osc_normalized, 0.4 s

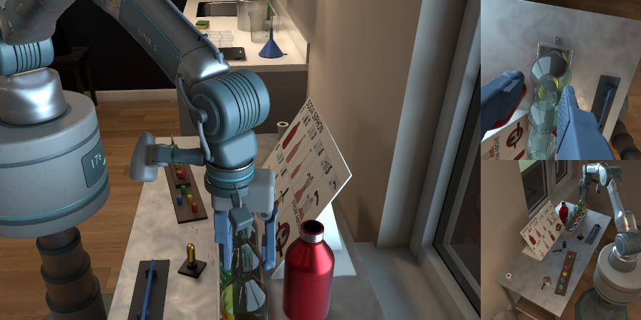R 546 -484 256, -1 2 -100, -100 6 1, 45. Base. Camera 581 -978 707, -4 87 -50, 100 3 -1

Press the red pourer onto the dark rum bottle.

[-0.088, 0.222, 0.469, 0.001, 0.001, -0.070, 0.00, 0.000, 0.000, 0.000]
